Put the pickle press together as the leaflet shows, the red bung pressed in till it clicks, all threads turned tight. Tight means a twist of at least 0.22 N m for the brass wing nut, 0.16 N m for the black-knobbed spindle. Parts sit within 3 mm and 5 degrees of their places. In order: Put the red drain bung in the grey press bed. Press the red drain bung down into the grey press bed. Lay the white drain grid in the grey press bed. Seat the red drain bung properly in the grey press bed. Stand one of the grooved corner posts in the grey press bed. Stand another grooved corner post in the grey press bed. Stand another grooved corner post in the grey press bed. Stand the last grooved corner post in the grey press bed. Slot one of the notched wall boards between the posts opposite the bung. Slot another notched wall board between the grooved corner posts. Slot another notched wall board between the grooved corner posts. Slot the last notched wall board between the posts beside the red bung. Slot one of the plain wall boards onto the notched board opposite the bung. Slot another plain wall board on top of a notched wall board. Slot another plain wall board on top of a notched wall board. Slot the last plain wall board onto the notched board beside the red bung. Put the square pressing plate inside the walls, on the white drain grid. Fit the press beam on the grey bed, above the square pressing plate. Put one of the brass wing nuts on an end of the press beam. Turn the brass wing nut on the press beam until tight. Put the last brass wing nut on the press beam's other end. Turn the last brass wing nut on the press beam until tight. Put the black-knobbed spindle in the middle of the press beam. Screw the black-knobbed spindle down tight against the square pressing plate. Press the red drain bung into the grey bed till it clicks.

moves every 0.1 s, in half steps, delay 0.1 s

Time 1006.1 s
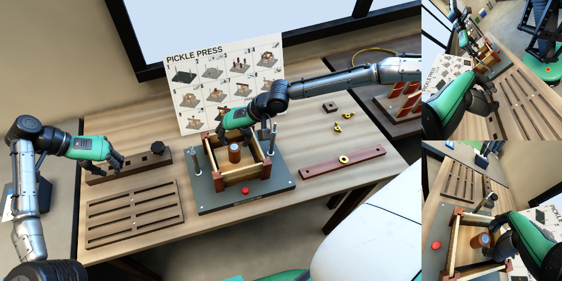C554 R510658366498600500403498525048t516515625i524578626m506578625r490542558l478541552e605576335 L423648339501600500402501479019t515470625i524436625m507436625r491460566l478461559e430609262

R600424518500482500500l500499504
R627442523499478498500r500500504
R639462527499476498500r500500502l501500502e612530476
R643474530497476499500r500500502e602534470
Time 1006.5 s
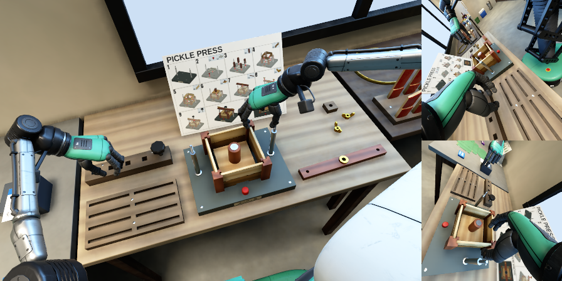C554 R531643370499600501401499513054t516513625i524581626m506581625r490541564l478539557e625576333 L423647339501600500402501479019t515470625i524436625m507436625r491460566l478461559e431608262

R643482527497474499500l500500502e588532467
R643490527499474498500r500500501e575530465
R645500526499474498500l500500501e563528466
R644512528499474498500e552530470
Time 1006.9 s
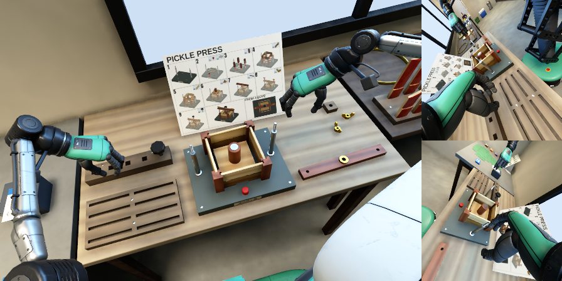C554 R560640376498600501400498495054t516512625i524581626m506581625r490541566l478539559e645582326 L423648339501600500402501479019t515470625i524436625m507436625r491460566l478461559e431608262

R642524528499474498500e539528476
R629532526498478497500e526522482
R611536521498480497500e514520492
R579530514499486498500e509512495
